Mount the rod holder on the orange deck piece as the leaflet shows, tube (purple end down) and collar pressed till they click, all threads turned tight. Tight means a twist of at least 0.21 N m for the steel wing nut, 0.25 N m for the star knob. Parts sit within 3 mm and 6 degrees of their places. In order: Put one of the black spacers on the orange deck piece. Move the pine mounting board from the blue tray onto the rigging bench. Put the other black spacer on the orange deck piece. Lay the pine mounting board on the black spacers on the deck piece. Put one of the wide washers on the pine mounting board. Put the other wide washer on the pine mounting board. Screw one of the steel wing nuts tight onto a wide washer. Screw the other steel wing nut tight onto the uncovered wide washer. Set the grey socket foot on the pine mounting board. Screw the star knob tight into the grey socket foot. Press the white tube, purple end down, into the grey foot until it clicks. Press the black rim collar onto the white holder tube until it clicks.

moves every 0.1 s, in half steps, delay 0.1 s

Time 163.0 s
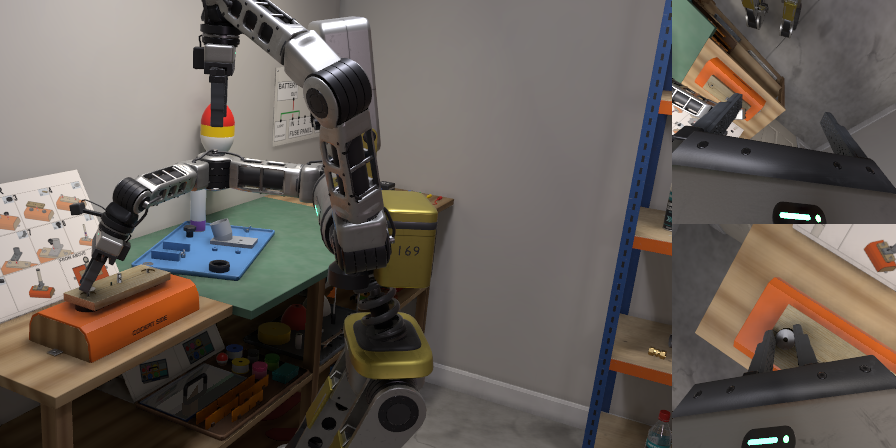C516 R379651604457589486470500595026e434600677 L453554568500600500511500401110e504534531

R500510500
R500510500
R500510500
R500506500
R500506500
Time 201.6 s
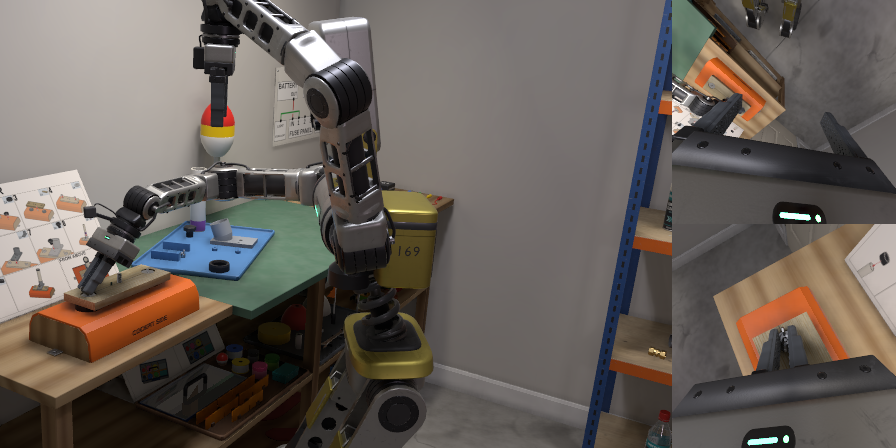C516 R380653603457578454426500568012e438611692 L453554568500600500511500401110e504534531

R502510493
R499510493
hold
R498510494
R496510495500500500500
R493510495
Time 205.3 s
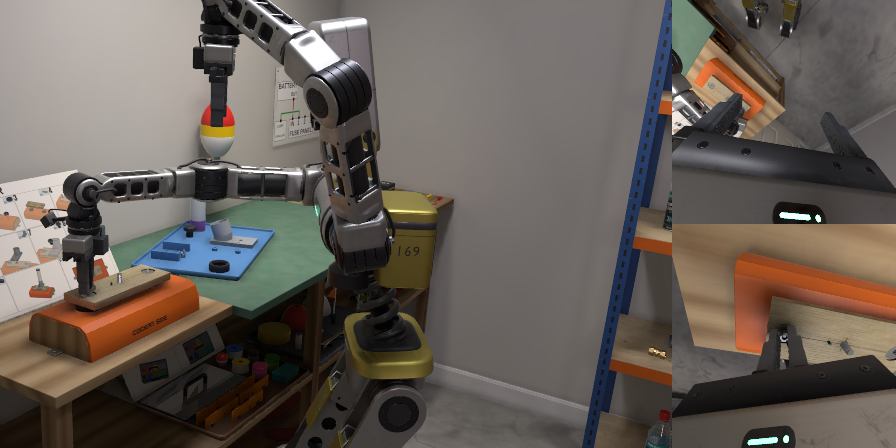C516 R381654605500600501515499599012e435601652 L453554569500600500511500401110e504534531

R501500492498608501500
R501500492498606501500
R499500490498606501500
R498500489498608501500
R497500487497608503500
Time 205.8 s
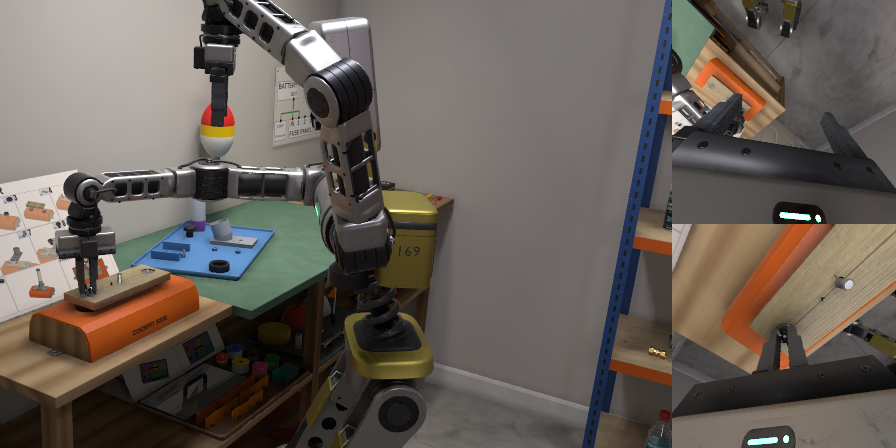C516 R381654605501600502596498529012e435601652 L454554569500600500511500401110e504534531

R497500487497606503500
R494500487497606503500
R494500487497590505500
R491500487497550505500
hold
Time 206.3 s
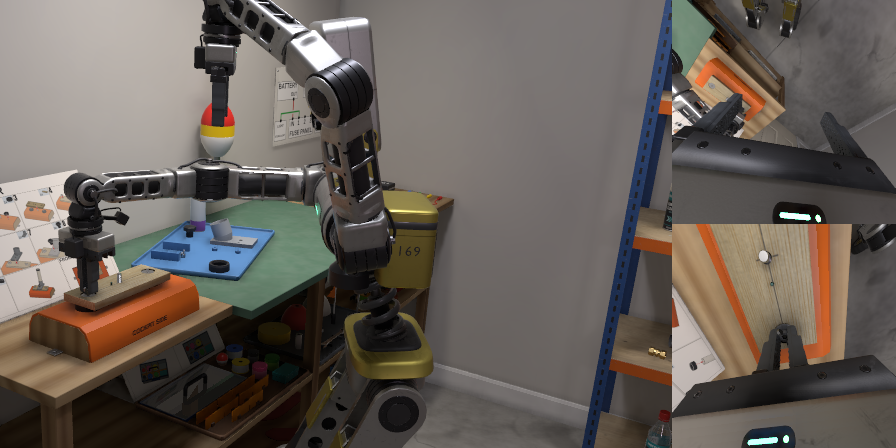C516 R382654605502600502587499450012e435601652 L454554569500600500511500401110e504534531

hold
R499502498500500500500
hold
hold
R497502497
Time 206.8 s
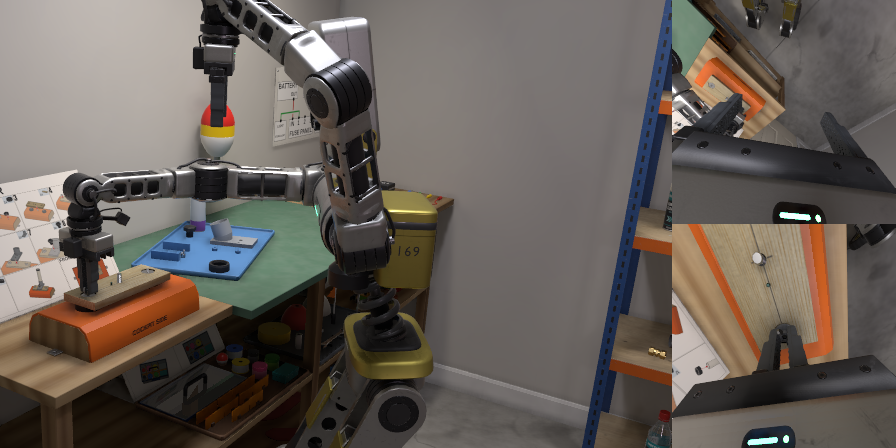C516 R382654605503600503586499449012e434601652 L453554568500600500511500401110e504534531

R500500500500500500500
hold
hold
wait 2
R500500500500500500528
hold
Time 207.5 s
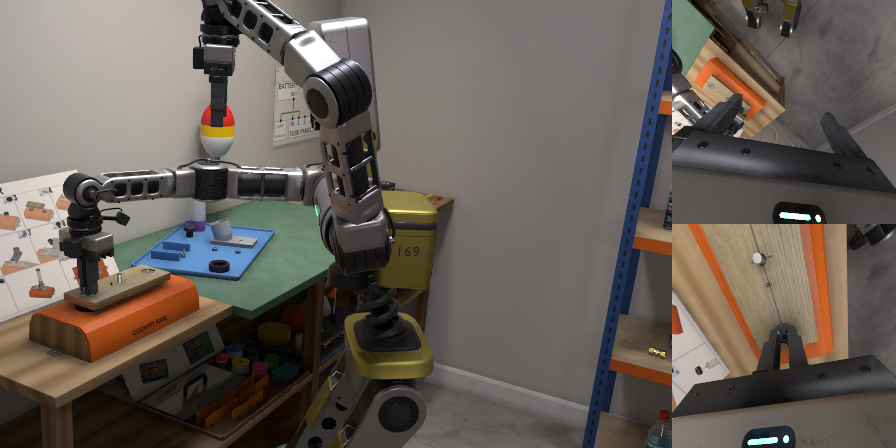C516 R382654605503600503586499449012e435601652 L453554568500600500511500401110e504534531

hold
hold
R497500497495484504500
R495500494494452505500
R493502492497426503500
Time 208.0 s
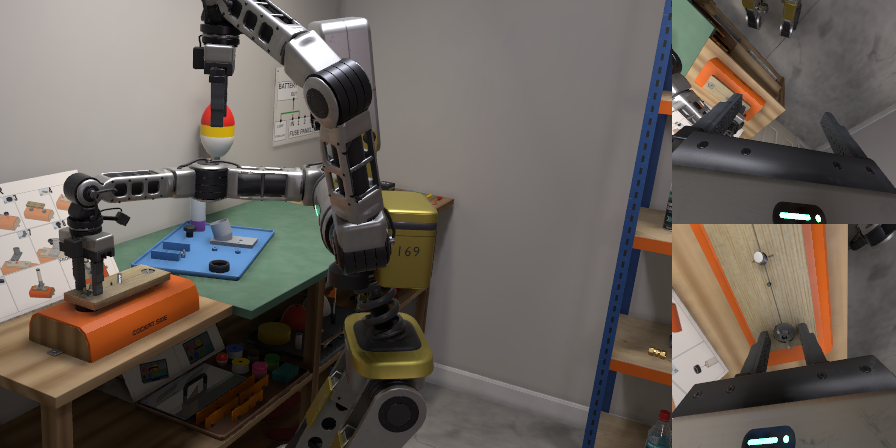C516 R382654605501600501591500459040e434601654 L453554568500600500511500401110e504534531

R493502492500408500500
R497500497500394500500
R500498500500386500500
R500500500500384500500
R502500499500384500500
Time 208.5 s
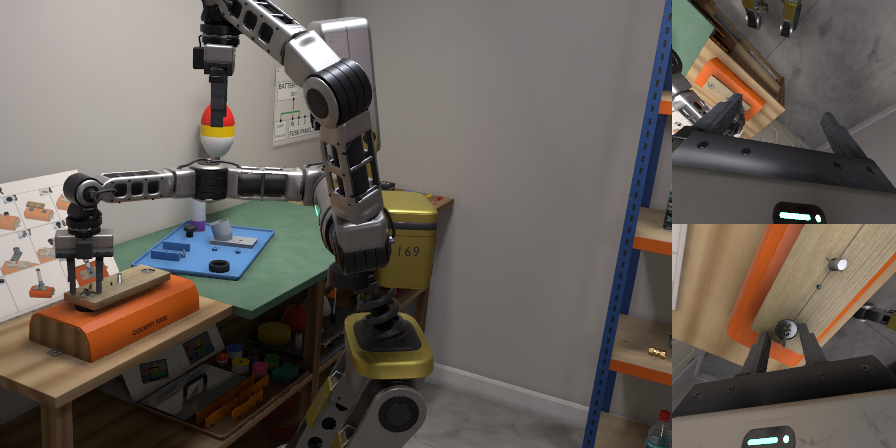C516 R381654604500600500591500541040e435601652 L453554568500600500511500401110e504534531

R500500500500384500500
R498500501500382500500
R499500498499382498500
R499500498499384498500
R500500500500384500500
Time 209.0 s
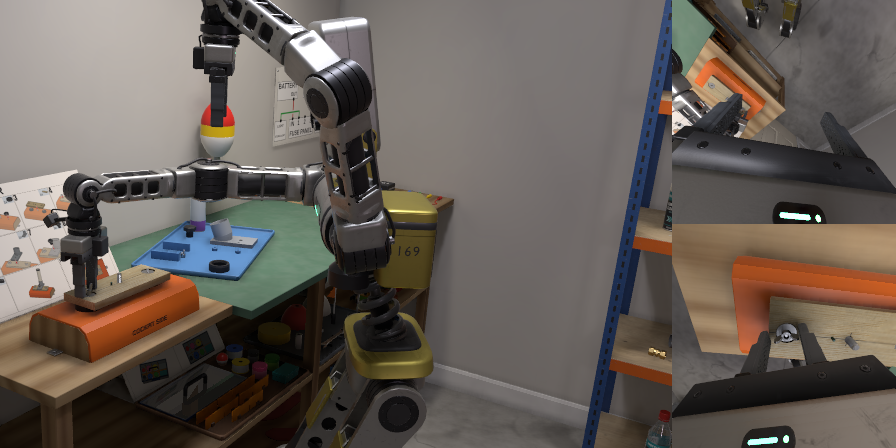C516 R381654604501600500503500600040e435601651 L453554568500600500511500401110e504534531

R501500502498382501500
R500498500498382501500
R500500500500384500500
R500500500500384500500
R500500500500384500500
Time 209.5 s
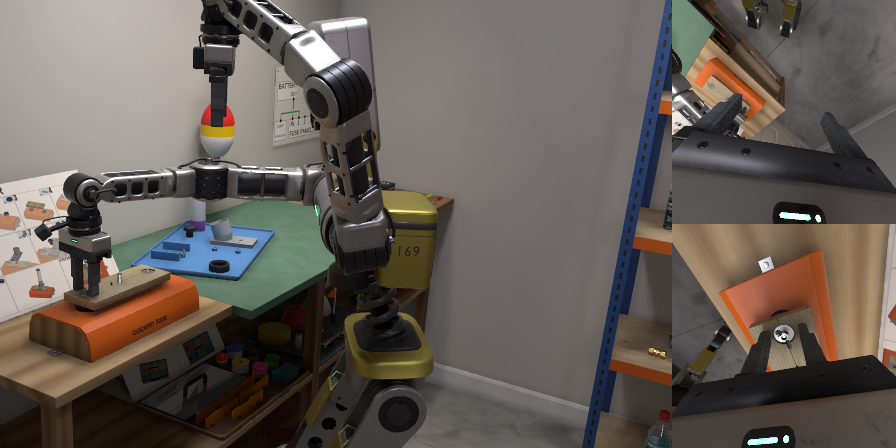C516 R381654604500600500412500547040e435601652 L453554568500600500511500401110e504534531

R500500500500384500500
R500500500500382500500
R500500500500382500500
R500500500500384500500
R500500500500384500500
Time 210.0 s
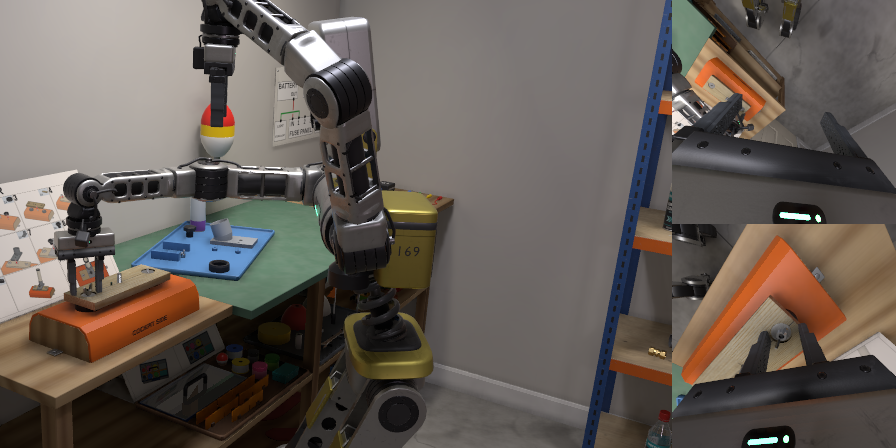C516 R381654604500600500419500441040e435601652 L453554568500600500511500401110e504534531

R500500500500382500500
R500500500500382500500
R500500500500384500500
R500500500500384500500
R500500500500414500500
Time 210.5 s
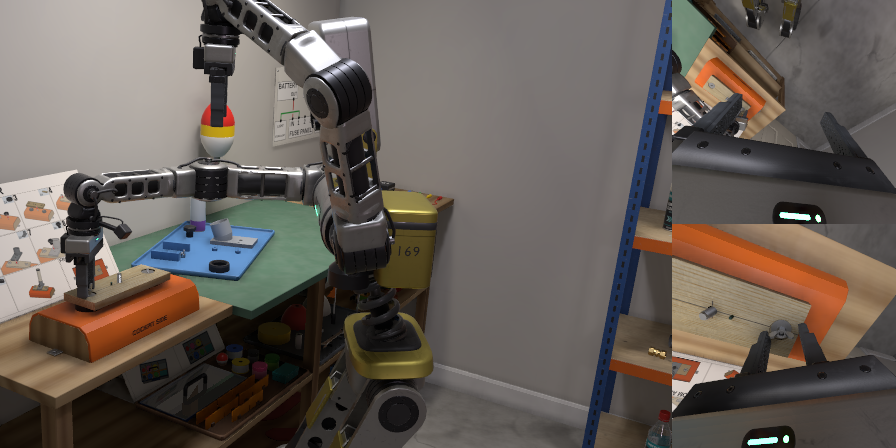C516 R381654604500600500528500404040e434601652 L453554568500600500511500401110e504534531

R500500500500462500500
hold
hold
R500500500502500499460
hold
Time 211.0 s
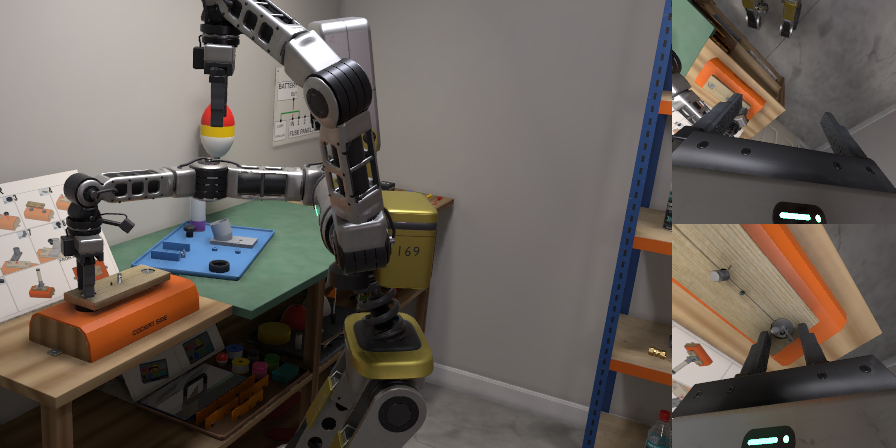C516 R381654604500600500554500416037e435601652 L453554568500600500511500401110e504534531

R500500500500500500500
hold
R499500498498512501500
R499500498500556500500
R499500498500598500500
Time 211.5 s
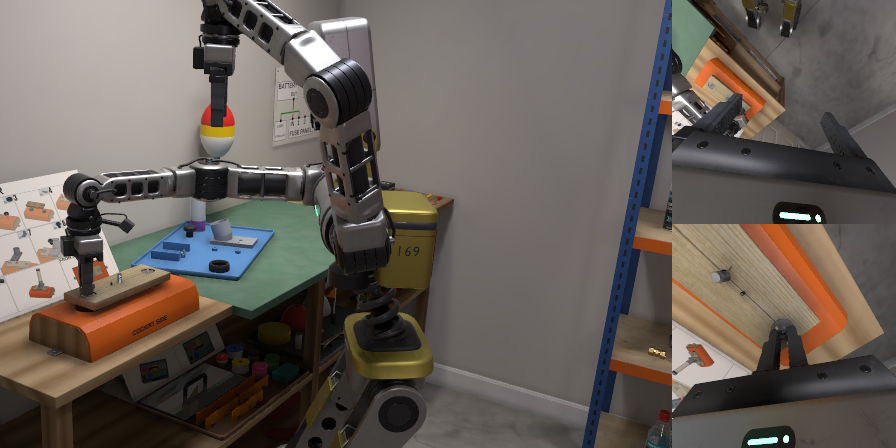C516 R381654604500600501551500414012e435601652 L453554568500600500511500401110e504534531

R500500497498614501500
R502500496498618501500
R500500494498618501500
R500500494498618501500
R501500492498618501500
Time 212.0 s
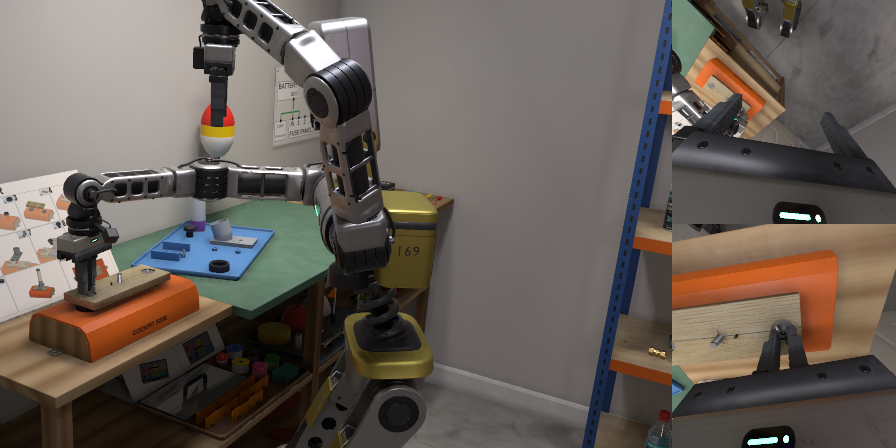C516 R381654605500600501453501412012e435601652 L453554569500600500511500401110e504534531

R499500490498618501500
R498500489498618501500
R498500489498618501500
R495500488497618503500
R495500488498620504500
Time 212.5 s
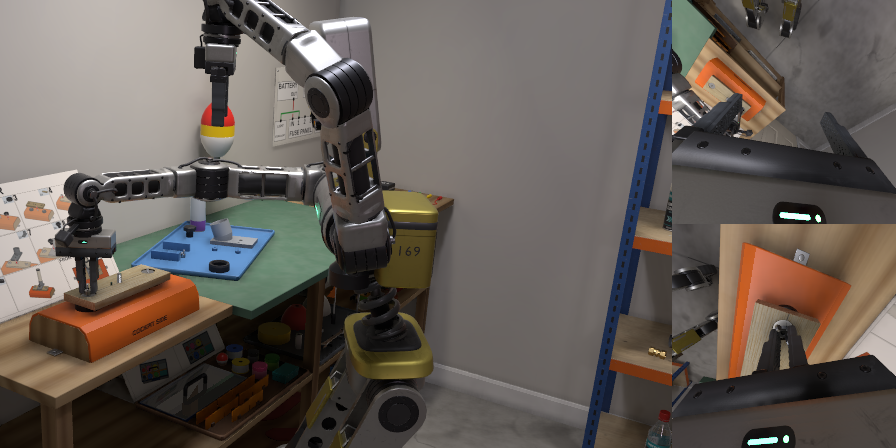C516 R382654605502600501401502515012e435601652 L454554569500600500511500401110e504534531

R492500488498620504500
R491500489498618504500
R491500489500618506500
R489500491500618506500
R488500492500618506500
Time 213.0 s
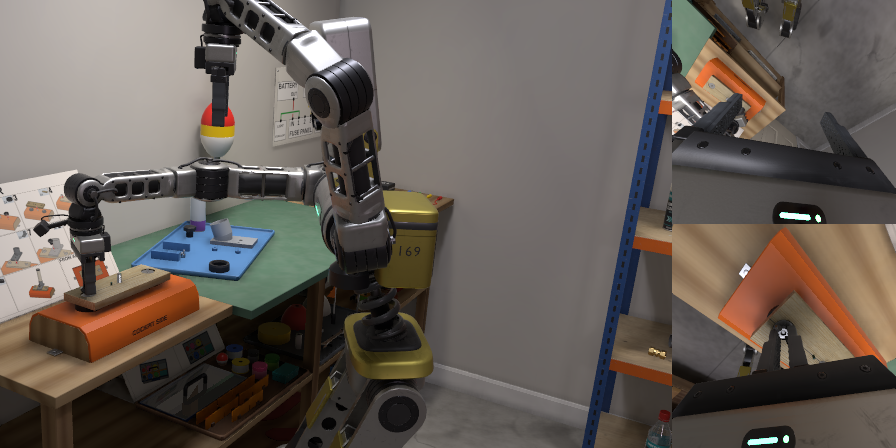C516 R382654605502600501471500596012e435601652 L454554569500600500511500401110e504534531

R488498492500620506500
R488498495500620506500
R488498495501618504500
R487498498501620504500
R489498499502620506500
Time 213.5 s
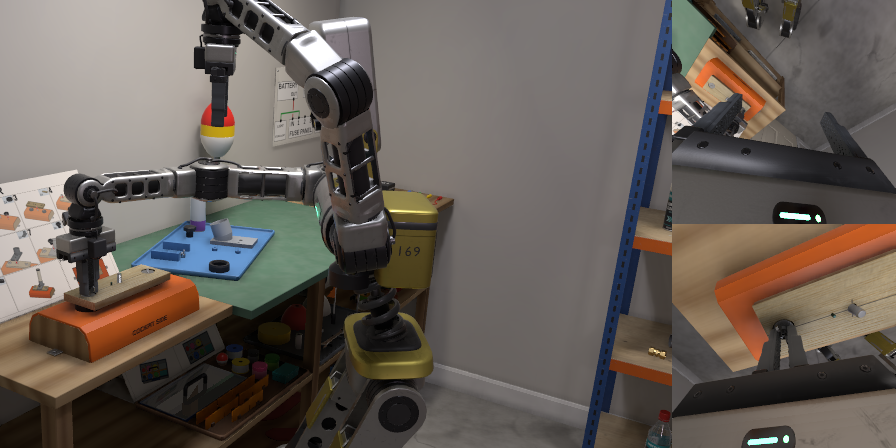C516 R382654604502600500573498568012e435601652 L454554568500600500511500401110e504534531

R489498499501618504500
R492498499503618503500
R493498501501620502500
R493498501501608502500
R496498501501564502500
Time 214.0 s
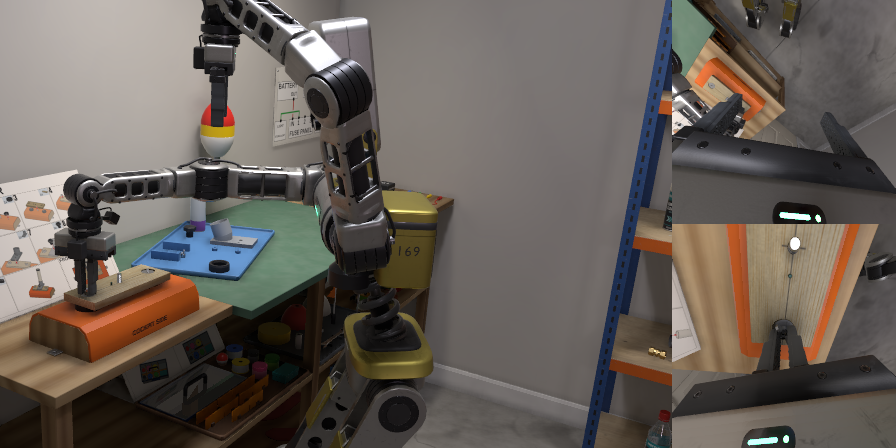C516 R381654604501600500594499465012e435601652 L453554568500600500511500401110e504534531

R497498500501522502500
hold
R497498500
R497498500498502501528
hold
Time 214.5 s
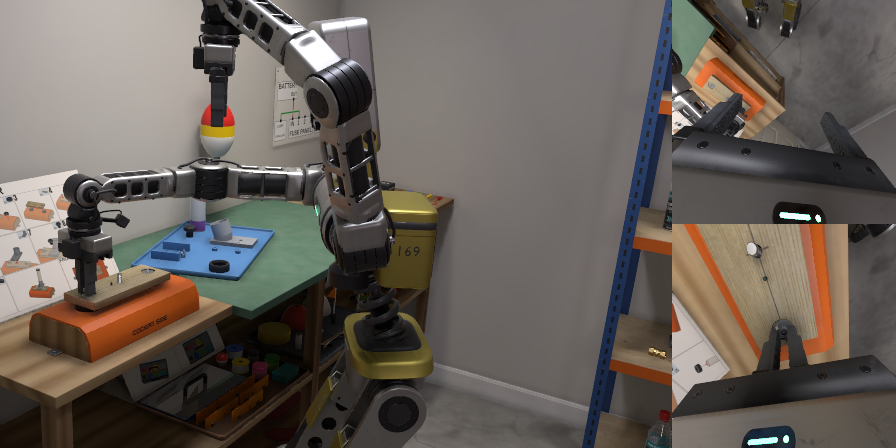C516 R381654604501600500586500448012e435601652 L453554568500600500511500401110e504534531

R497498500500500500500
hold
R501500502500488500500
R500500503500446500500
R500500503500404500500
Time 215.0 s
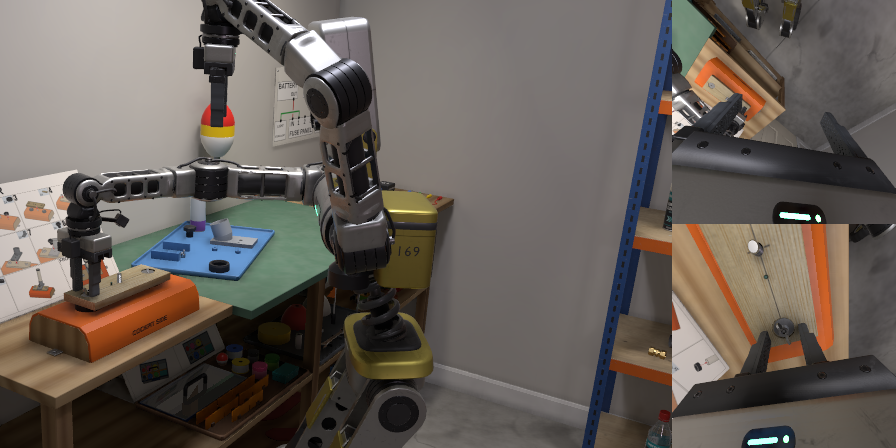C516 R381654604500600500587499451040e435601652 L453554568500600500511500401110e504534531

R503500503500386500500
R501500504500382500500
R500500503500382500500
R500500500498384501500
R502500499498384501500
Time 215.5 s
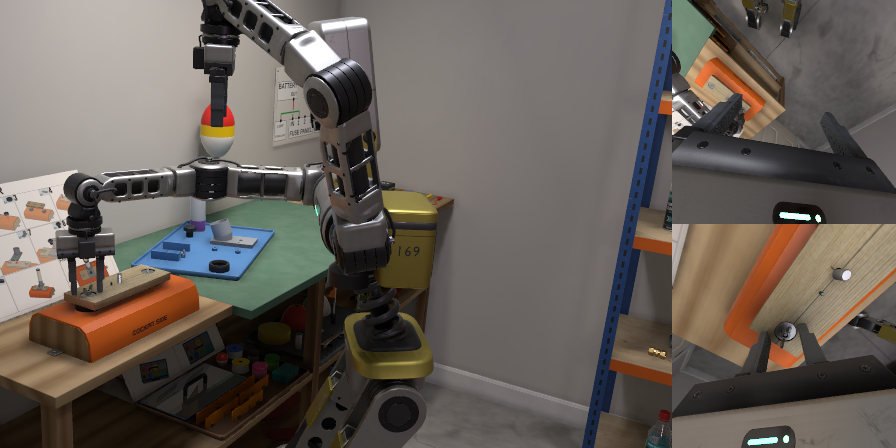C516 R381654605501600500581499559040e434601653 L453554568500600500511500401110e504534531

R500500500500382500500
R500500500500382500500
R500500500500382500500
R498500501500382500500
R500500500500384500500
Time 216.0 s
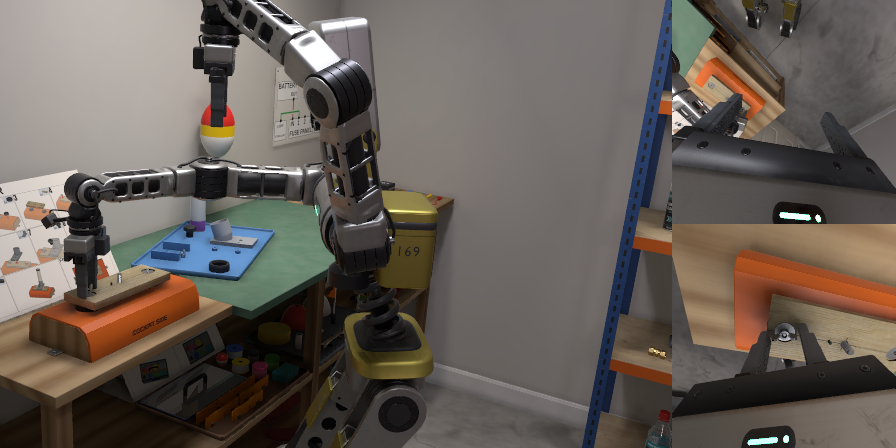C516 R381654605500600500493500600040e434601653 L453554568500600500511500401110e504534531

R500498500500384500500
R500498500498382501500
R500500500500382500500
R500502500500384500500
R500500500499384498500
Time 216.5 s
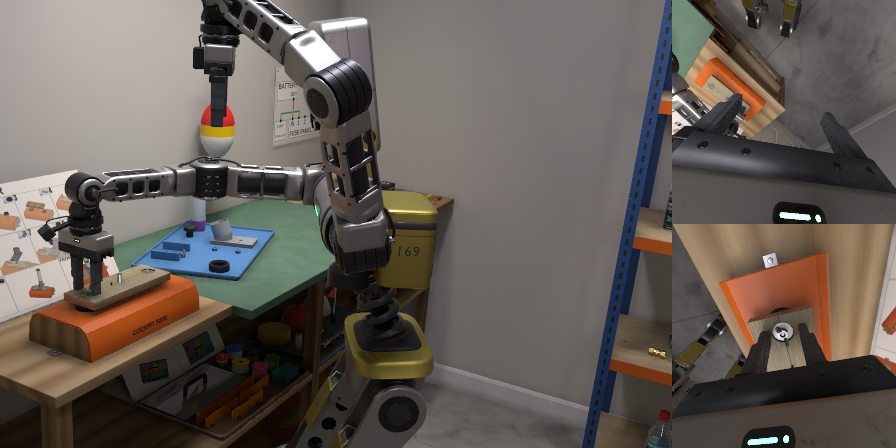C516 R381654605500600500404500527040e434601653 L453554568500600500511500401110e504534531

R500500500499382498500
R500500500500382500500
R500500500500382500500
R500500500500382500500
R500500500500384500500
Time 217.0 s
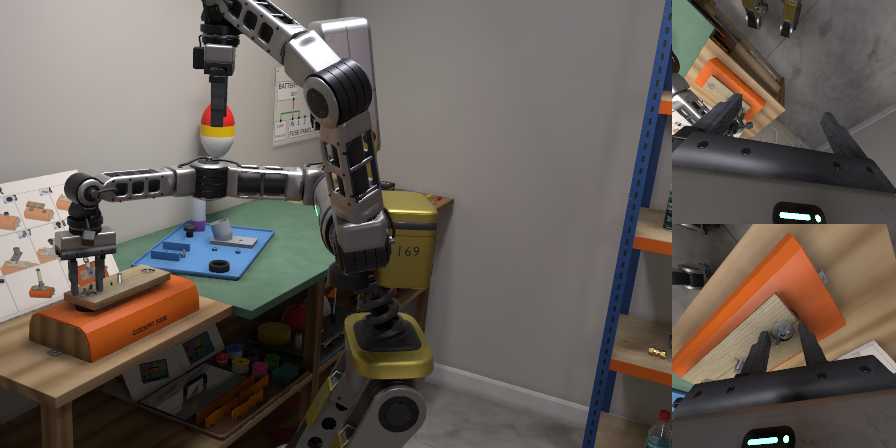C516 R381654605500600500426500432040e434601653 L453554568500600500511500401110e504534531

R500500500500384500500
R500500500500382500500
R500500500500382500500
R500500500500394500500
R500500500500438500500
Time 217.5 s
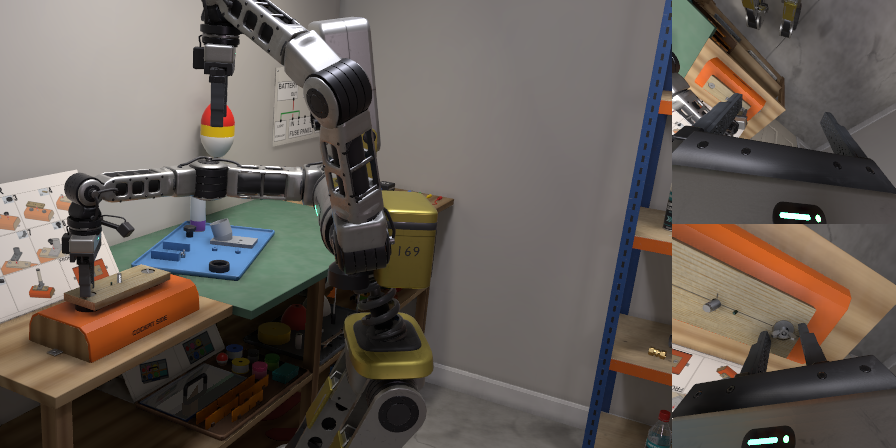C516 R381654605500600500529500404040e434601653 L453554568500600500511500401110e504534531

R500500500500480500500
hold
hold
R500500500500500500460
hold
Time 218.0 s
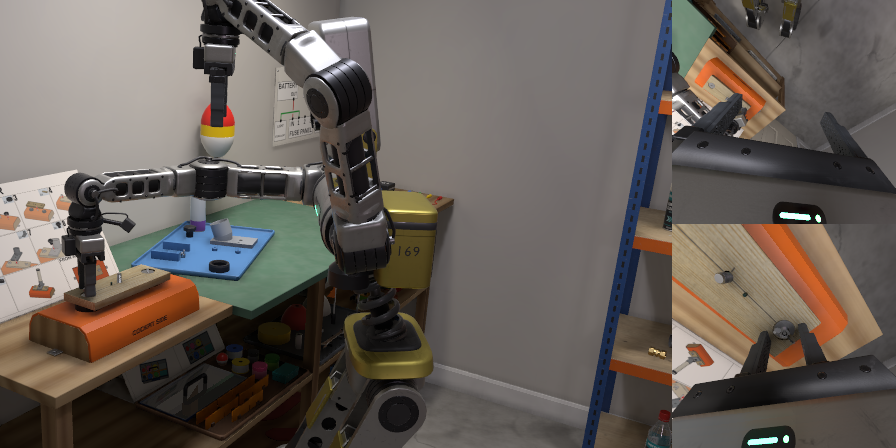C516 R381654605500600500554500416034e434601653 L453554568500600500511500401110e504534531

hold
hold
R498500501500512500500
R498500501500556500500
R498500501500598500500
